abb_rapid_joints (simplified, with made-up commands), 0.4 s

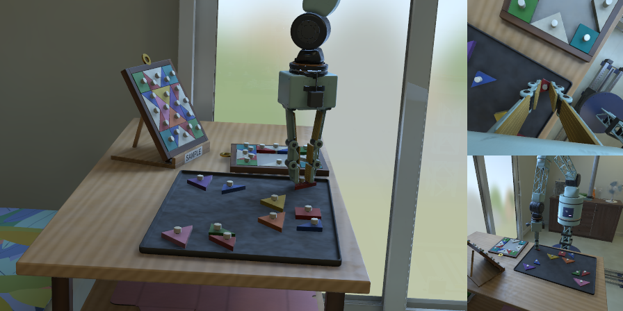R joints 11 58 106 0 17 60, 766 -138 800, -1 0 -100, -94 -34 1, 25. Torso joints 242. Camera 863 1669 1293, 4 -97 -25, -100 -5 4
MoveAbsJ [10.6,58.0,105.5,-0.1,16.8,59.6], v10, fine, tool0;
g_MoveTo 24.7;
Set_torso [241.9];

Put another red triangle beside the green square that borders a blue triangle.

MoveAbsJ [10.6,58.1,105.6,-0.1,16.5,59.6], v10, fine, tool0;
g_MoveTo 9.8;
